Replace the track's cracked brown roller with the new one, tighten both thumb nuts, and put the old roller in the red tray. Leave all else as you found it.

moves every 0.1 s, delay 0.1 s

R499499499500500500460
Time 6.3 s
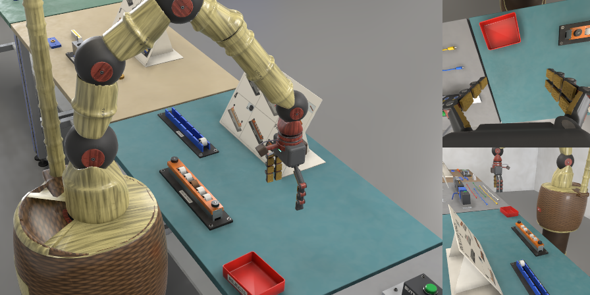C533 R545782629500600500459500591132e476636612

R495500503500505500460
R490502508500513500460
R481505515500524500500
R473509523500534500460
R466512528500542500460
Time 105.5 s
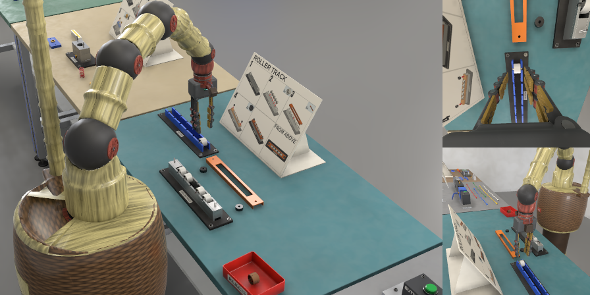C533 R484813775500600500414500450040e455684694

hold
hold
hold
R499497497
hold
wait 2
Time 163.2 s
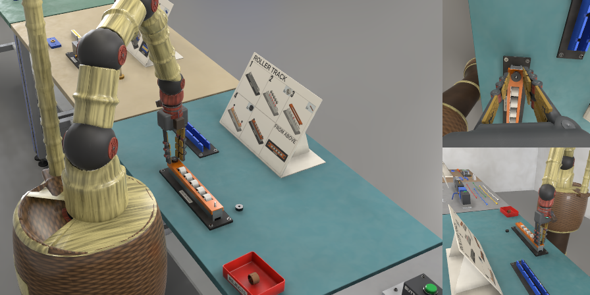C533 R461820734500600500574500567033e445664678

R499498499500448500500
R499498499500448500500
R500498499500448500500
R500498498500448500500
R500498498500448500500
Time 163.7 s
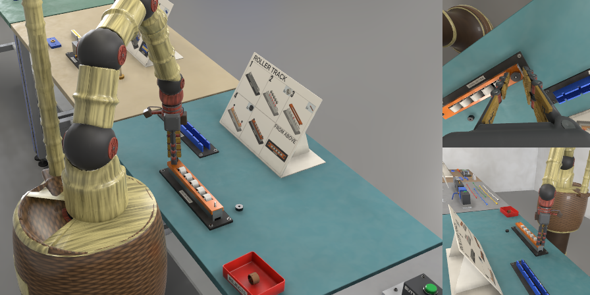C533 R461820734500600500487500599033e445664678

R499498498500448500500
R499499499500447500500
R500499499500447500500
R500498499500448500500
R500498499500448500500
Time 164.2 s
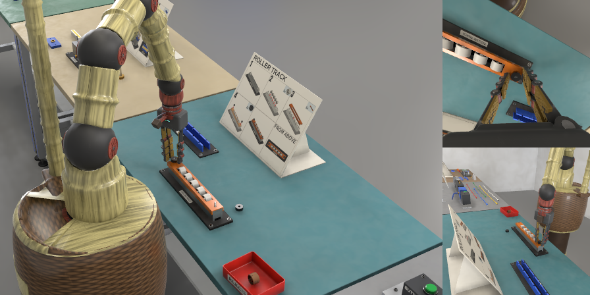C533 R461820734500600500410500544033e445664678

R499498498500448500500
R499498498500448500500
R499498499500448500500
R500498499500448500500
R500498499500448500500
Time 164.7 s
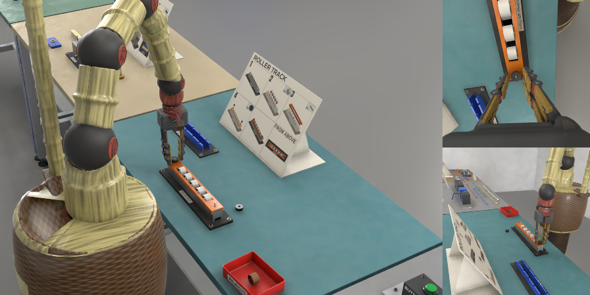C533 R461820734500600500413500451033e445664678

R500498499500448500500
R499498499500448500500
R499498498500448500500
R499498498500448500500
R500498499500448500500
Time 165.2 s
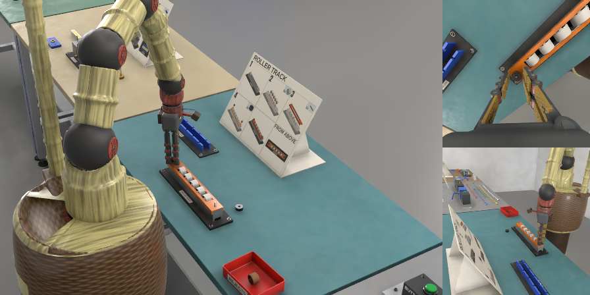C533 R461820734500600500490500400033e445664678

R500498499500451500500
R500498499500469500500
hold
hold
hold
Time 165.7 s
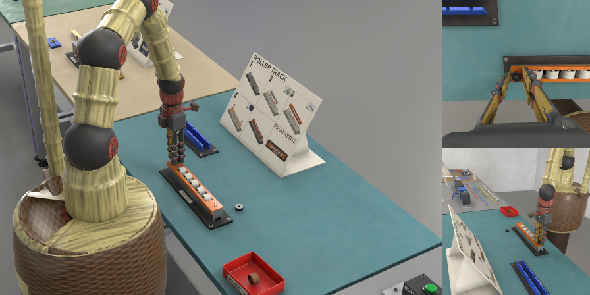C533 R461820734500600499554499416033e445664678

R499498498501500500482
hold
R499499498500501500500
R500499499500503500500
R500498499500510500500
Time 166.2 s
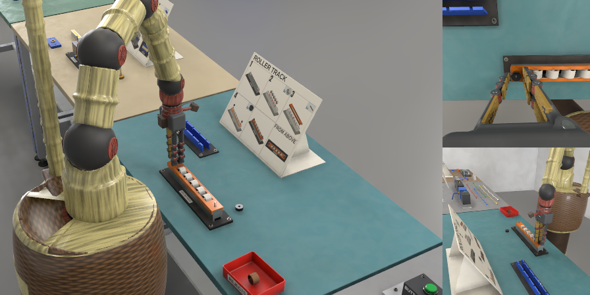C533 R461820734500600500553500415033e445663678

R500498499500520500500
R499498499500534500500
R499498498500545500500
R499498499500551500500
R499498499500552500500
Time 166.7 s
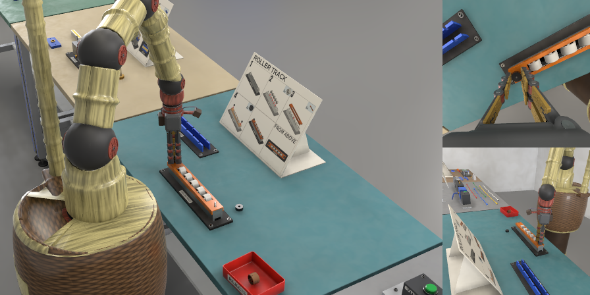C533 R461820734500600500499500400023e445664678

R499498499500552500500
R499498499500552500500
R499498499500552500500
R499498499500552500500
R499498499500552500500
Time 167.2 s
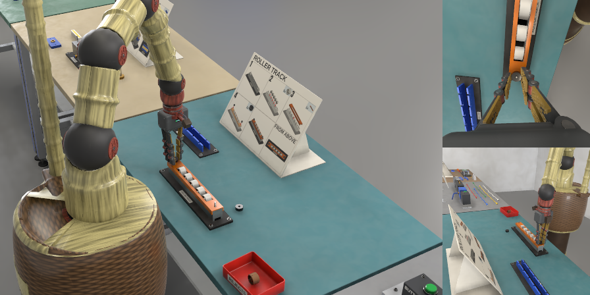C533 R461820734500600500417500444023e445664678

R499498499500552499500
R499498499500553499500
R499498499501553500500
R499498499501552500500
R499498500500552500500
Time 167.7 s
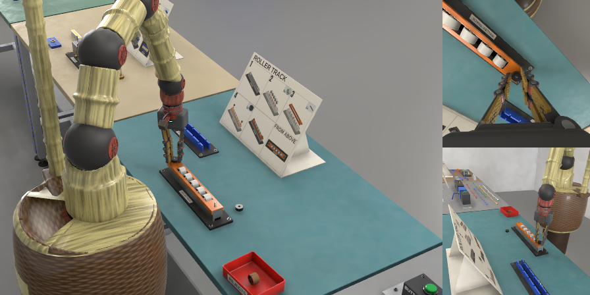C533 R461820733500600500407500537023e445664678

R499498500500552500500
R499498500500552499500
R499498500501553499500
R499498499501553500500
R499497499501553500500
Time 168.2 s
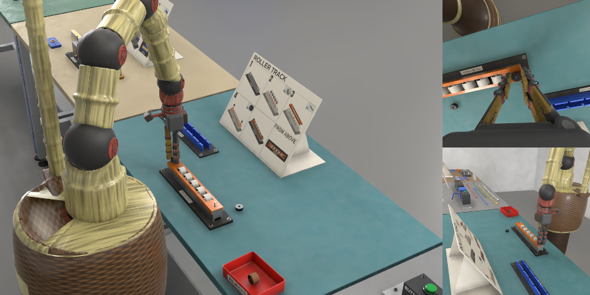C533 R461820734500600500477500597023e445664679

R499497499500553500500
R500498500500553500500
R501498499501554500500
R499498499501553499500
R500498499501553499500
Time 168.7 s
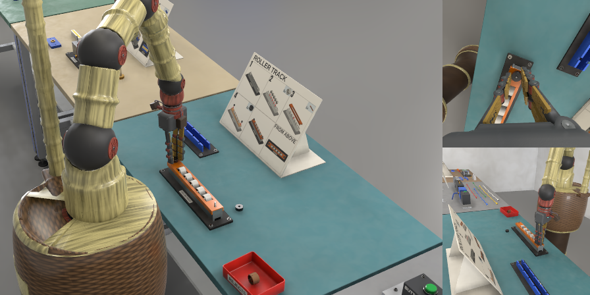C533 R461820734500600500567501574023e445664678

R500498499501554500500
R500498499500550500500
R500498499500532500500
hold
hold
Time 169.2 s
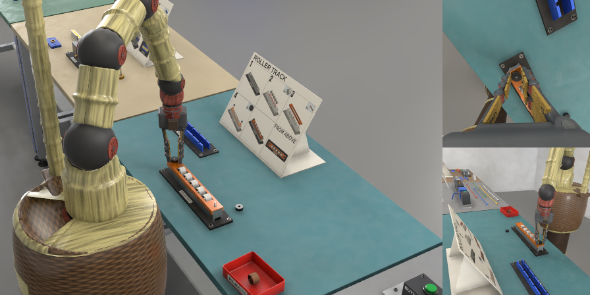C533 R461820734500600500600500507023e445664678

hold
R500498499500501500514
hold
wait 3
R499497498
R499489498
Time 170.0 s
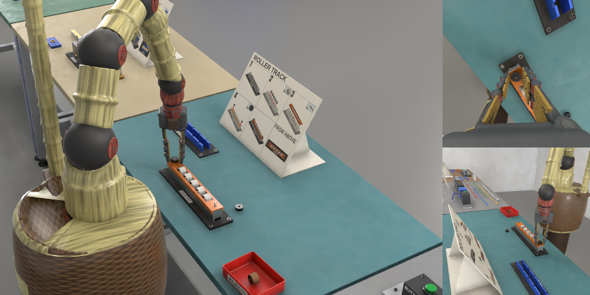C533 R461820734500600500600500506034e445664678

R499481498500497499500
R502477496500485499500
R506478492500471500500
R515486485500460501500
R522494480500454501500
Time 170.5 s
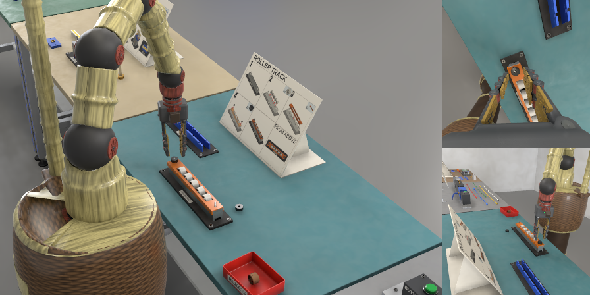C533 R462812732500600500596500528037e444658674

R526499475499451500500
R527499475500449500500
R527499474500448500500
R527499473500448500500
R527499474500448499500
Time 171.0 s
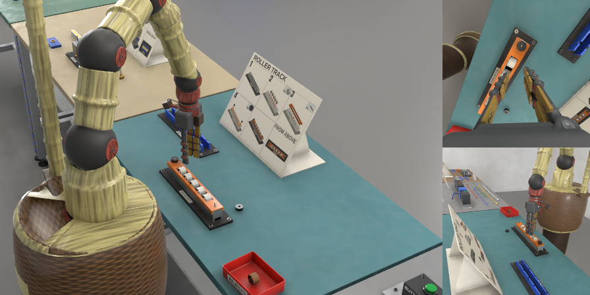C533 R476811721499600500537500593037e452655667

R526500473500449499500
R527499474499449499500
R528498475499448499500
R527499475500448500500
R527499474500449500500
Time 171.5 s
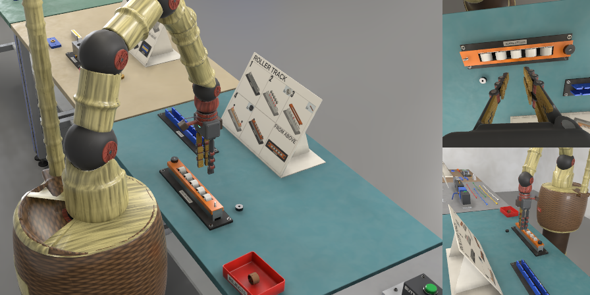C533 R491812707500600500446500584037e461654661

R527499473500448499500
R527499474500448499500
R527499474499449499500
R527499475499449499500
R525500476500451500500
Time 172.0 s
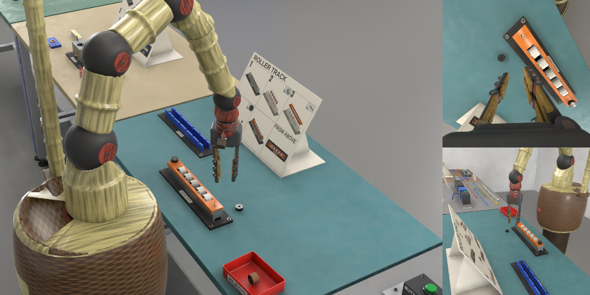C533 R506812694500600500400500504037e470654653

R521502479500456500500
R513506486500463499500
R506510493500471499500
R501511497500483499500
R499509499
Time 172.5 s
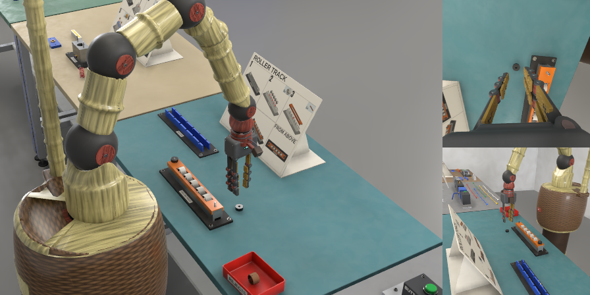C533 R515815685499600500424500435037e476656649

R499504499500499499500
hold
hold
hold
hold
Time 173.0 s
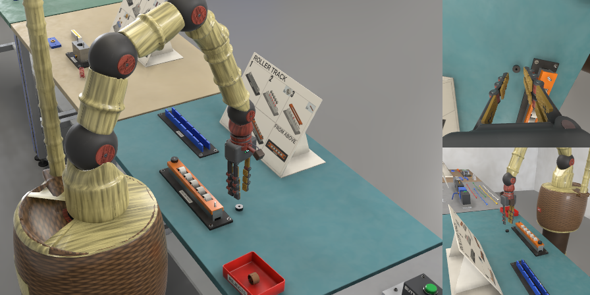C533 R515818685500600500428500431037e477658650

hold
hold
R499499500
hold
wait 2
R500506498500500500503
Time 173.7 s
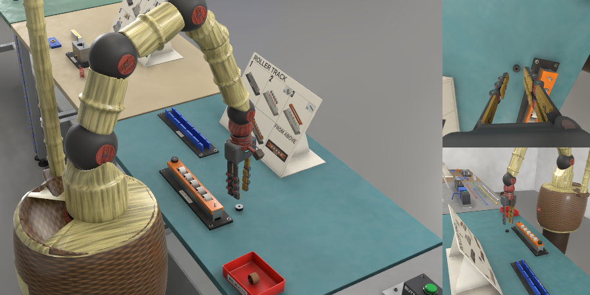C533 R515818686500600500428500431037e477658651

R500514498
R500522498
R500524499
R499521498
R499515498
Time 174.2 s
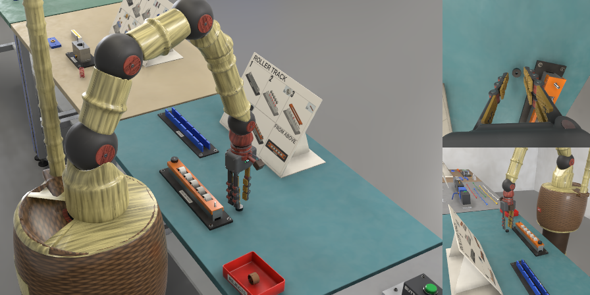C533 R515828686500600500428500431040e481665654

R499510498
R499507499
hold
hold
hold
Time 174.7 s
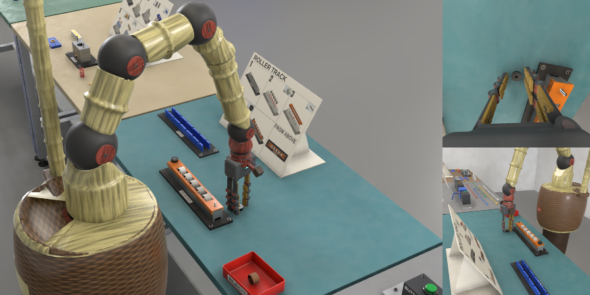C533 R515833686500600500428500431040e483670656

hold
R499498498500500500475
hold
R500499499
hold
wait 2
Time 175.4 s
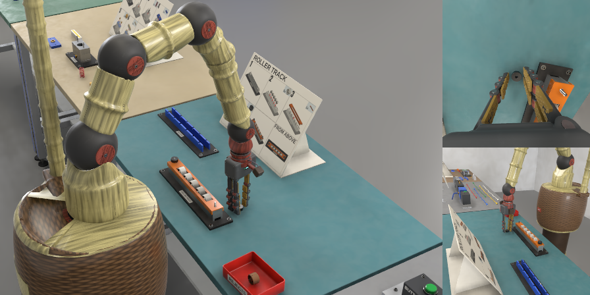C533 R515833686500600500428500431032e483670656

hold
R499496499
R499490499
R499481499500498500500
R499470498500485500500
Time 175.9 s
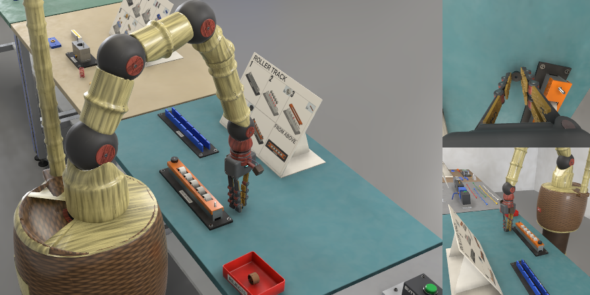C533 R515831686500600500428500431023e482668655

R497462497500472500490
R492461494500464501500
R487464491500460501500
R480471486500459501500
R474477482499460500500
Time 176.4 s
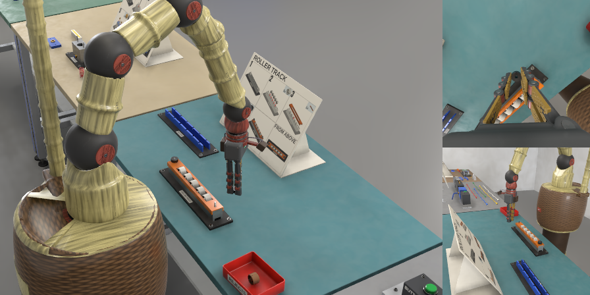C533 R511813683500600501478501402022e474654648

R469483479499461500500
R469487479500463501500
R476498484500467501500
R485507490500473501500
R493511495499484501500
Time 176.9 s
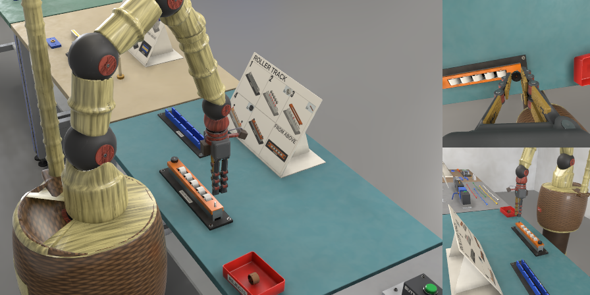C533 R497808674501600500543500410022e464645642

R498509498
R500504498
R499500498
hold
hold
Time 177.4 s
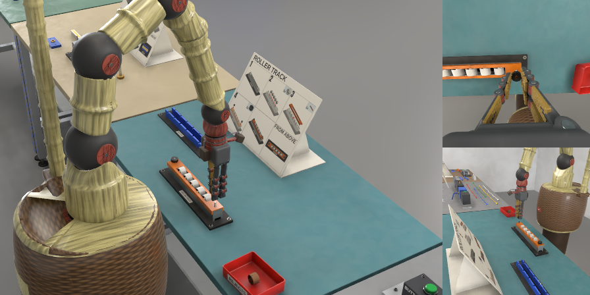C533 R496812673500600499551500414022e466647643

R500503499
R500509499
R500510499
R500507499
R499504499
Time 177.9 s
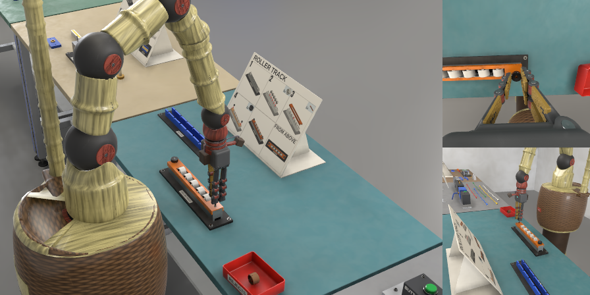C533 R496815673500600499551500414022e468650645

R499503498
hold
hold
R500499499
hold
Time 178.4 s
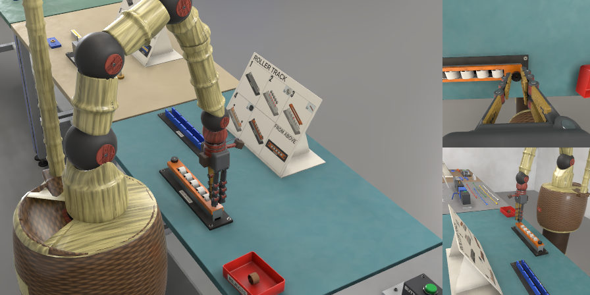C533 R496817673500600499551500414022e469651646

R499499499
R499501499
R499504498
R500505499
R500505499501503500500
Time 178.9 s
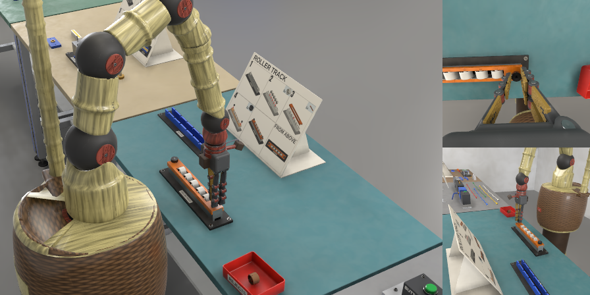C533 R496819673500600499551500414022e469652647

R500502499501523500500
R499500499500544499500
R499500499500554499500
R499500499500556500500
R499500499500557500500
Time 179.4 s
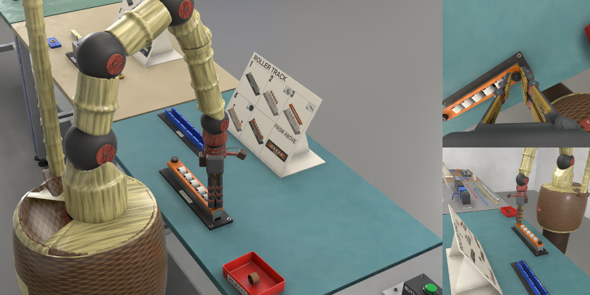C533 R496819673500600500491500400022e470653647

R499500499500557500500
R499500500500556500500
R499500500501556500500
R499500500501557500500
R499500500500557500500
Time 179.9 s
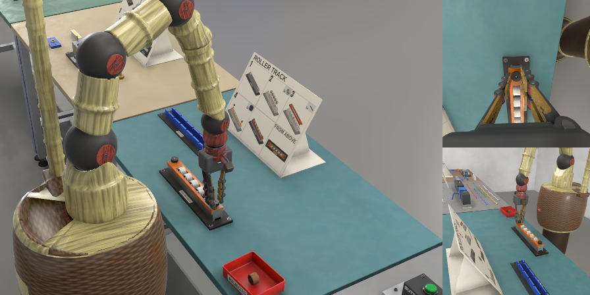C533 R496819673500600500410500457022e470653647

R499500500500557500500
R499500500501556500500
R499500500501556499500
R499500500500557499500
R499500500500557500500
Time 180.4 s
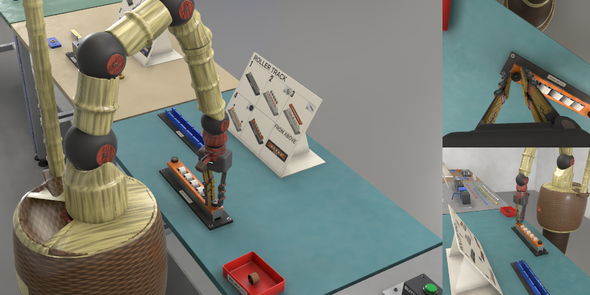C533 R496819673500600500417500556022e470653647

R500500500501556500500
R500500500501556499500
R500500500500557499500
R500500500500557500500e504501504
R500500500501557500500
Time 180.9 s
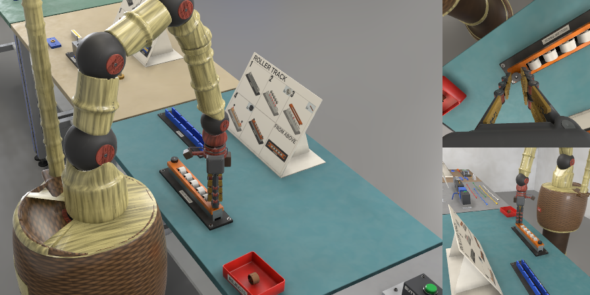C533 R496819673500600499506501600022e470653647

R500500500501557499500
R500500500500556499500
R500500500500556500500
R500500500501556500500
R500499500500557499500
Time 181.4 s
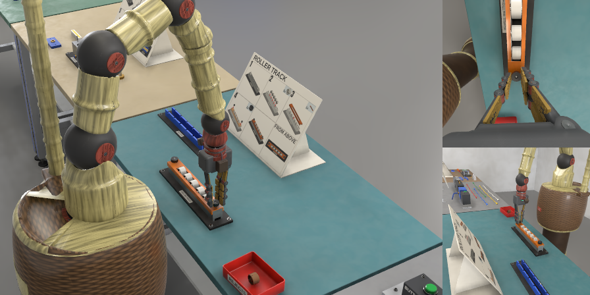C533 R496820673499600500589501545022e470653648

R500499500500557499500
R500499499501556499500
R500499499501552499500
R500499499500533499500
R500499499500513500500
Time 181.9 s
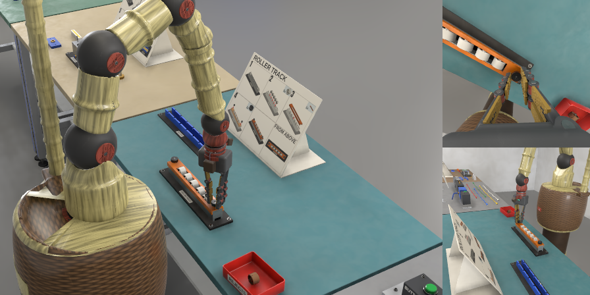C533 R496820673500600500587500451022e470653647

hold
hold
R500499499500499500510
hold
R500499499500499499500
R500499499500497499500
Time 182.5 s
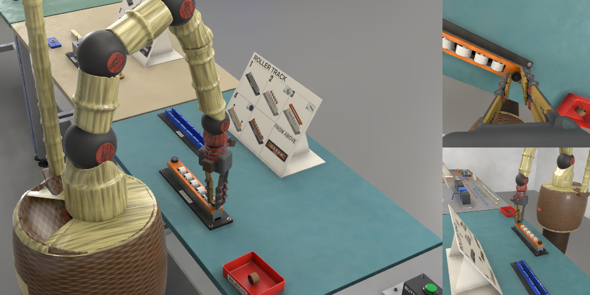C533 R496820673499600500585500447023e470653647

R499499499500490500500
R499498499500480500500
R499498499500465500500
R499498498500451500500
R499499498500445500500
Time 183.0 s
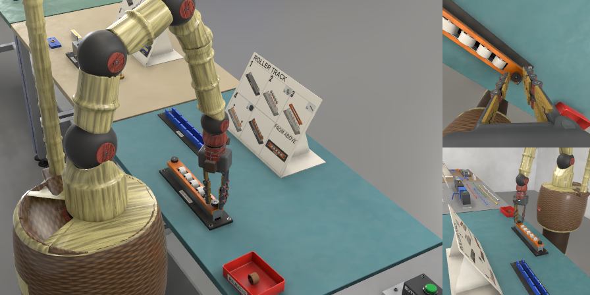C533 R496820673500600500597500475032e470653648

R500499499500444501500
R500498499500444501500
R500498499500444500500
R499498498500444500500
R499499498500444500500
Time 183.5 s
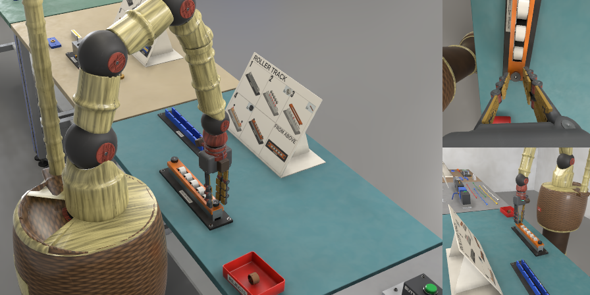C533 R496820673500600500571500570032e470653648

R499499499500444500500
R500499499500444501500
R500498499500444501500
R500498498501444500500
R499498498501444500500
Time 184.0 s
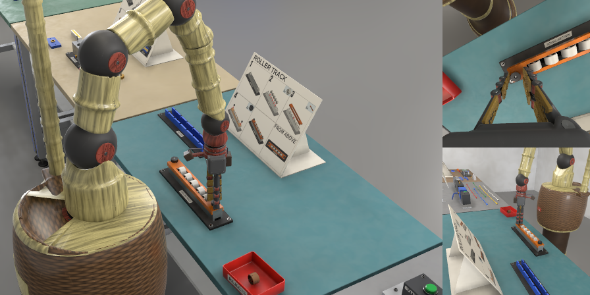C533 R496820673500600500475500597032e471653648

R499498499500444500500
R500499499500444500500
R500499499500444500500
R499499499500444500500
R499498499500444500500
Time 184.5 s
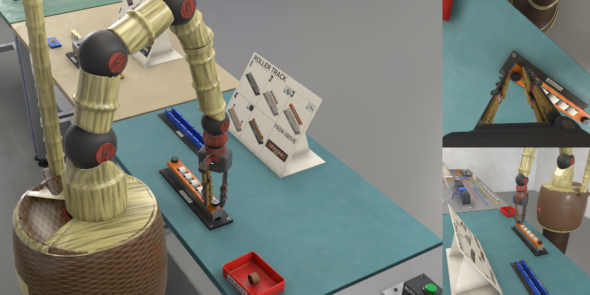C533 R496820673500600500404500528032e471653648

R499498499500444500500
R500498499500444500500
R500498498500444500500
R500499498501444500500
R499499499501444500500
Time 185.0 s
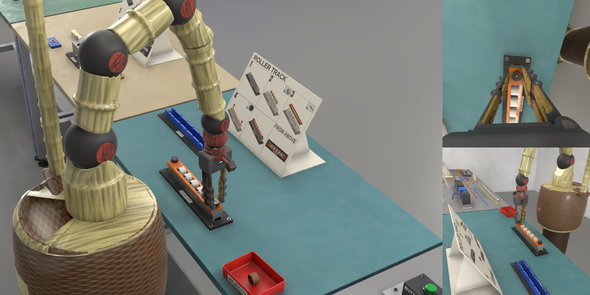C533 R496820673500600499428500431032e471653648

R499498499500445500500
R499498499500444500500
R499498499500448500500
R499499498500467500500
hold
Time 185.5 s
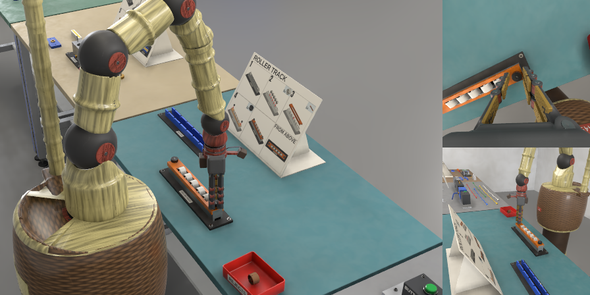C533 R496820673500600500521500402032e471653648

hold
R500498499
R500498499500500500482
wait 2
R500499498500501500500
R500498498500503500500
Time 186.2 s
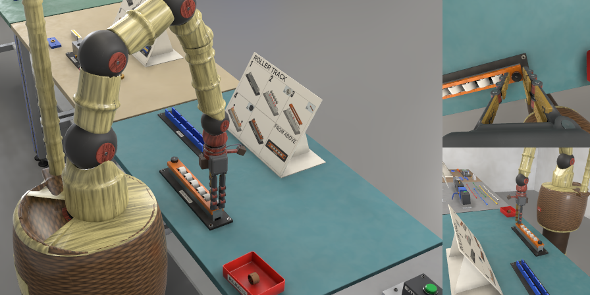C533 R496820673500600500531500405032e471653648

R500498498501510500500
R499498499501520500500
R499499499500535500500
R499499499500547500500
R499499499500553500500
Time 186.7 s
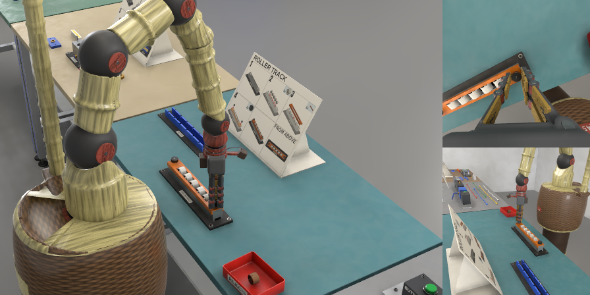C533 R496820673500600500501500400023e471653648

R499499499500555500500
R499499499500555500500
R499498499500555500500
R499498499500555500500
R499498499500555500500
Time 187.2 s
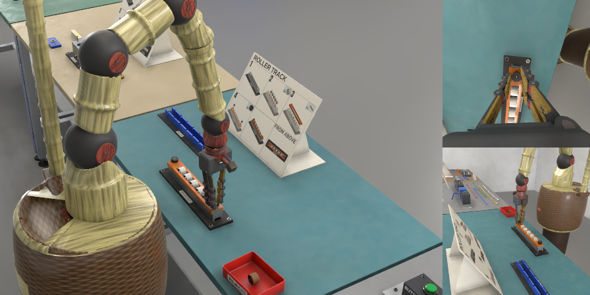C533 R496820673500600500416500446023e471653648

R500498499500555500500
R500498500500555500500
R500498500500555500500
R500498500500555500500
R500498500500555499500
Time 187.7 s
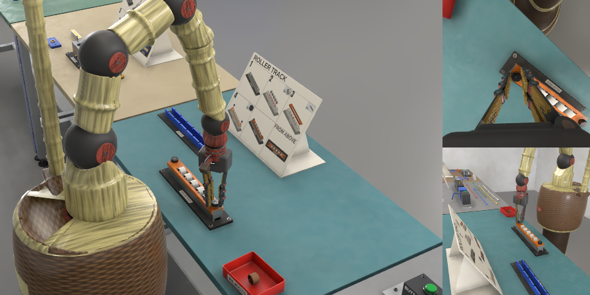C533 R496820673500600500410500543023e471653648

R500498500500555499500
R500498500500555499500
R500498500500555499500
R501498500500554499500
R501498499500554499500
